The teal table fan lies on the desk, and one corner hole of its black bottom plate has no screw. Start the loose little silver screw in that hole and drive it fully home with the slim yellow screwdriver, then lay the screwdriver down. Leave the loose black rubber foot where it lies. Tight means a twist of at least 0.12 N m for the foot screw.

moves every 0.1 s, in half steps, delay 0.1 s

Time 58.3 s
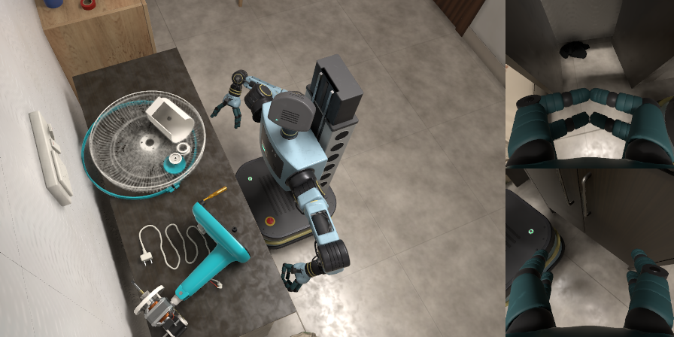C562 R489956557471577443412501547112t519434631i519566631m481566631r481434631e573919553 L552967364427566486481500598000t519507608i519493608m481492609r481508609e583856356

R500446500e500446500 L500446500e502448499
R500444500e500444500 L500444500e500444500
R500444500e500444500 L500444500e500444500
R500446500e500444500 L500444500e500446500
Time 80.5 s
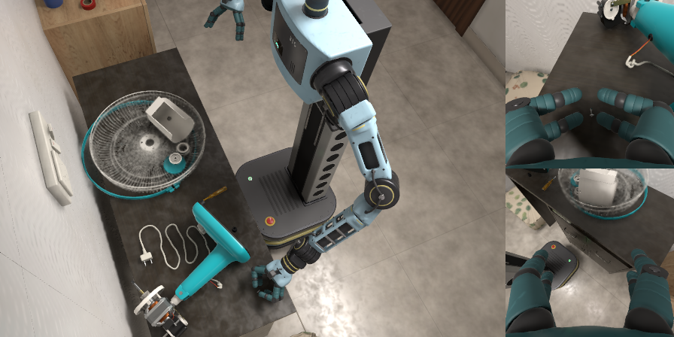C562 R489811556471577443412501547112t519434631i519566631m481566631r481434631e573772553 L521864328434561456443499582017t519516609i519483609m481484609r481517609e601772377

Le499498498
hold
hold
hold
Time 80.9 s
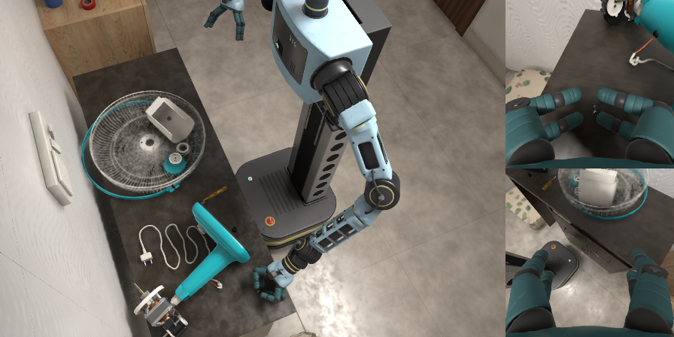C562 R489811556471577443412501547112t519434631i519566631m481566631r481434631e573772553 L522864328435562455443500582017t519516609i519483609m481484609r481517609e601772377

hold
L496502501500496500500
L494506502499494498500
L492508503499492498500
L490510501499490498500
L490508501500490500500
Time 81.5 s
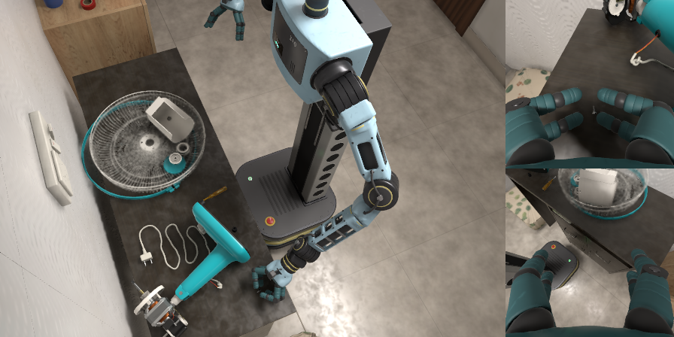C562 R489811556471577443412501547112t519434631i519566631m481566631r481434631e573772553 L521865328437562453440500580017t519516609i519483609m481484609r481517609e599773376

L491510503500490500500
L492508503500492500500
L492508503500494500500
L494506500500496500500
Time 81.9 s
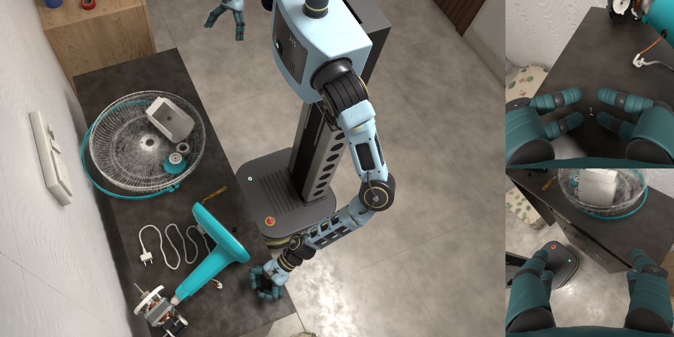C562 R489811556471577443412501547112t519434631i519566631m481566631r481434631e573772553 L520866328440562450436500577017t519516609i519483609m481484609r481517609e597774377

L496508501
L498508501
L498508501
L500506500
